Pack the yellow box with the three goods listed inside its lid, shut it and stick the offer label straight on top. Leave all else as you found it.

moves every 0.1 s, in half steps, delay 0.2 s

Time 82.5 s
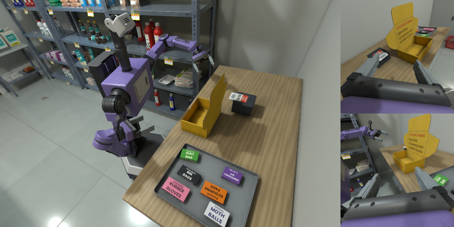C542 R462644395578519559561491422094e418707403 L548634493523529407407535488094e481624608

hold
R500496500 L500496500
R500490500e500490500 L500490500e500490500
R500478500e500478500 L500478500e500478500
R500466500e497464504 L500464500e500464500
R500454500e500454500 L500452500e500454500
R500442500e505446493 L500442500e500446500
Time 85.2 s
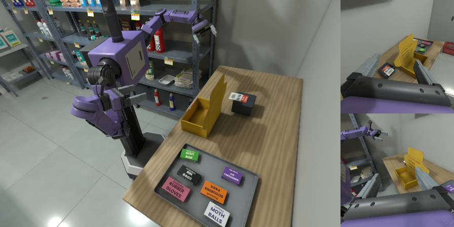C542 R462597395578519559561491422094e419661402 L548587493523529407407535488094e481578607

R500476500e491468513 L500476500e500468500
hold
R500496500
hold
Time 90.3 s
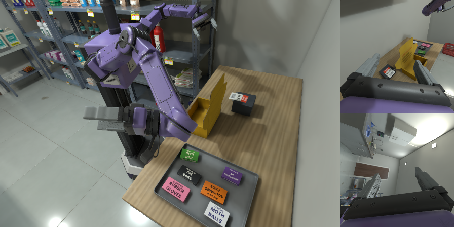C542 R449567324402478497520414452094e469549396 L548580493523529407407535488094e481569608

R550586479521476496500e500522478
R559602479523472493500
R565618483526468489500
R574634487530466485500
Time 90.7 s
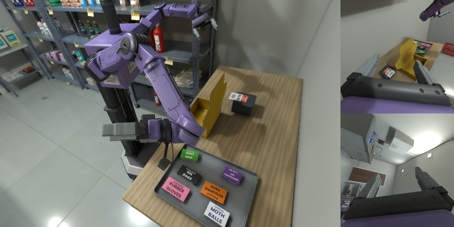C542 R456579320403480484526419447094e470552394 L548580493523529407407535488094e481569608

R580644495532464479500
R587652503534464474500e497544468
R592654514535466467500e493546463
R595652524536468460500
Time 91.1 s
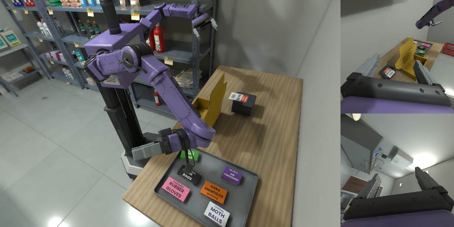C542 R467599318407491465530426440094e470559389 L548580493523529407407535488094e481569608

R597646532537472452500
R599636537534478447500e488546468
R601622541534484443500e482546464
R599606542532490439500e482544464
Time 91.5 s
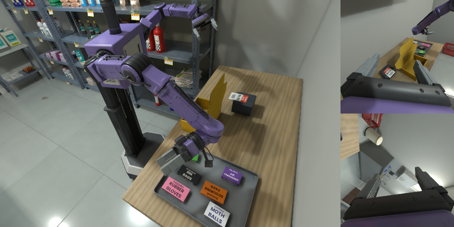C542 R485628322418523448526434430094e469567384 L548580493523529407407535488094e481569608

R597588536530496435500e478536466
R593572529528504435500e476536470
R587554521525510434500e475532468
R580538511521516436500e473530469
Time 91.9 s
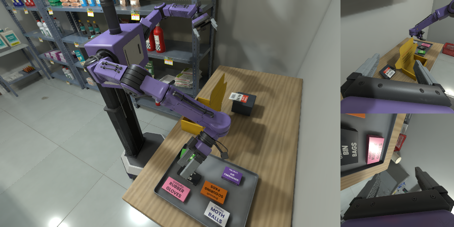C542 R502646329435558452508442419094e467574379 L548580493523529407407535488094e481569608

R572522500520520438500e470528468
R563510488518524442500e469528471
R554500477515526445500e470522472
R543494469513526451500e471518474
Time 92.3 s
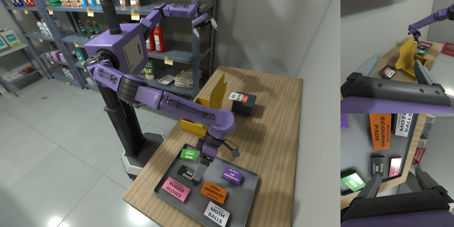C542 R516652331457584466481455413094e463580374 L548580493523529407407535488094e481569608

R533490468511526456500e473516478 Le500500500
R526488467511524463500e474514484
R520488468507522470500e478512487
R512490471505518475500
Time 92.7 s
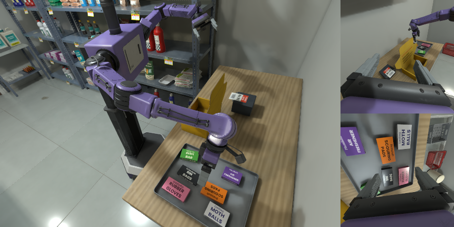C542 R523651327479595478456471415094e458584370 L548580493523529407407535488094e481570608

R509492478504514480500
R505492484503508487500
hold
R501498497499502498500
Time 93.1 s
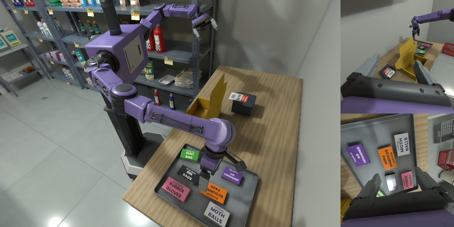C542 R525649322491598483444481419094e455585367 L548580493523529407407535488094e481570607

R500500500
hold
hold
R503518501498496487494
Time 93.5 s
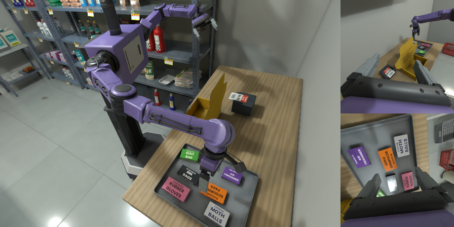C542 R525649321492598483443482420094e455585367 L548580493523529407407535488094e481570607

R507536501497494477487
R511552504494490465500
R512558505493488459492
R513560507494488456500
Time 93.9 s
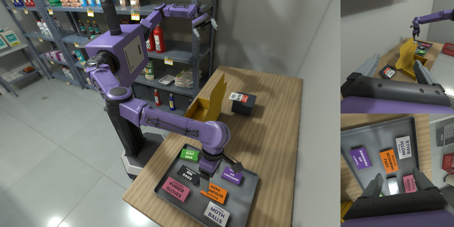C542 R526653321500598482443485419081e451586365 L549580493523529407407535488094e481570607

R513558507494488456495
R513554507494490461500
R513546507494490465500
R507530505497494477500
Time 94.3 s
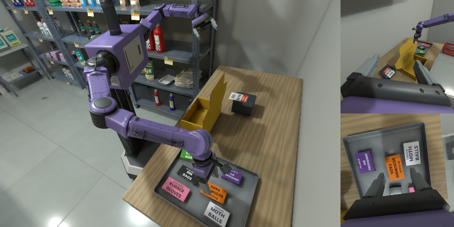C542 R528663322525594478446495416068e438591358 L548580493523529407407535488094e481570607

hold
hold
hold
hold
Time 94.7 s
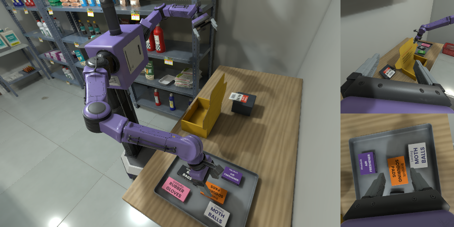C542 R529668323537590478449500414068e431594357 L548580493523529407407535488094e481570607

R500500500
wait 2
R506516499499500498500
R514534497
R518546495
R521546494
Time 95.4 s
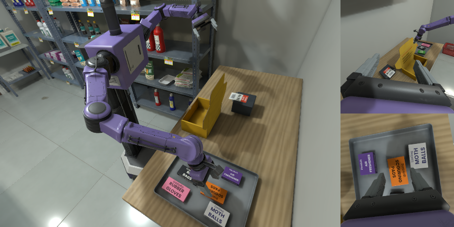C542 R529668323538590478449500414068e431595357 L548580493523529407407535488094e481570607

R518542491
R515536490
R510524493
hold
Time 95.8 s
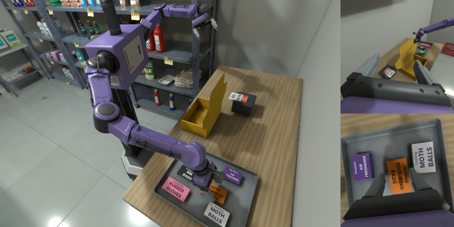C542 R533677322538590478449500414068e437598359 L548580493523529407407535488094e481570607

hold
R500500500500498500497
hold
hold
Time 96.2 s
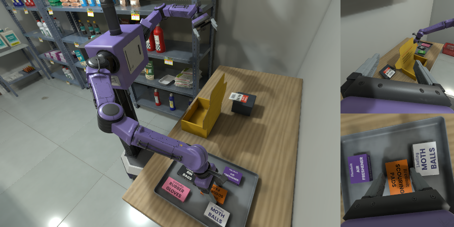C542 R534679321538590477449500414068e439600360 L548580493523529407407535488094e481570607

R500500500500500500497
hold
R500498500500500500497
hold
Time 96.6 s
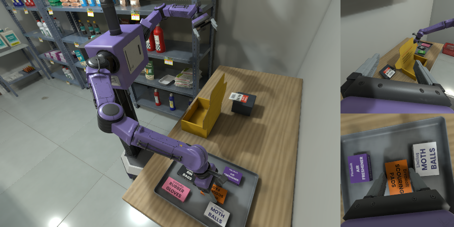C542 R534679321538590478449500414062e439600361 L548580493523529407407535488094e481570607

R500498500500500500497
hold
R500500500500500500497
hold
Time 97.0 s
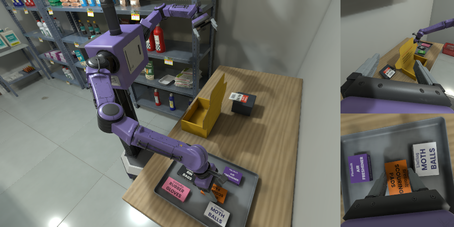C542 R534679321538590478449500414057e439600361 L548580493523529407407535488094e481570607

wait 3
R496478504
R491454509
R480428526501500502500
R469418549502502504500
R459430579505500509500
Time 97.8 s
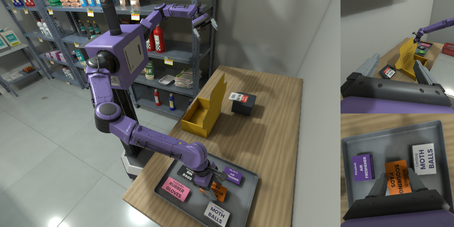C542 R533675322538590478449500414057e438598360 L549580493523529407407535488094e481570607

R454448604508500512500
R449464617509500513500
R449470622509500513500e460486491 L500500500
R449472622507500514500e468488494
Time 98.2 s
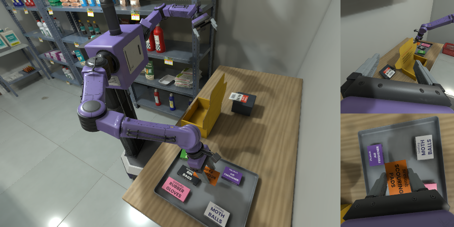C542 R527663335534592480449500414057e428592356 L548580493523529407407535488094e481570607

R450472624507500514500e476494497
R454474626506500513500
R460480630506500508500
R470486632504500503500
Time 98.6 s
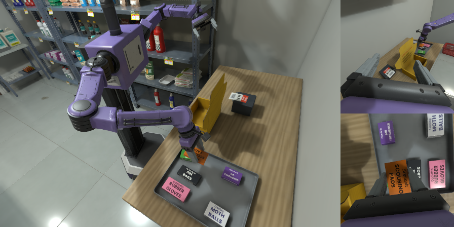C542 R518658356528595484449500414057e422589354 L548580493523529407407535488094e481570607

R481492631500500500500
R494496631497500495500
R509498630496500493500
R528500627495500491500
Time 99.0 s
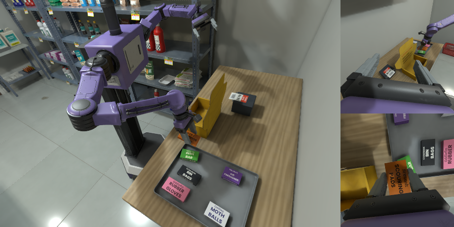C542 R513656378526595484449500414057e422589354 L548580493523529407407535488094e481570608

R544500623496500493500
R558502619496500493500e610516541
R566502617496500493500
R569502615495500491500
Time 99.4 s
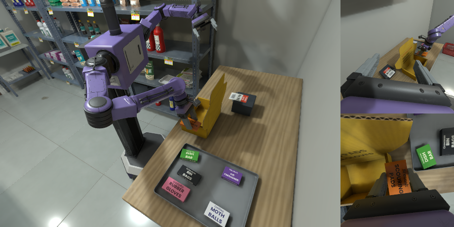C542 R518656399531593482449500414057e434589357 L548580493523529407407535488094e481570608

R568500613495500491500
R567500610495500491500
R564500604496500493500
R553500587496498493500
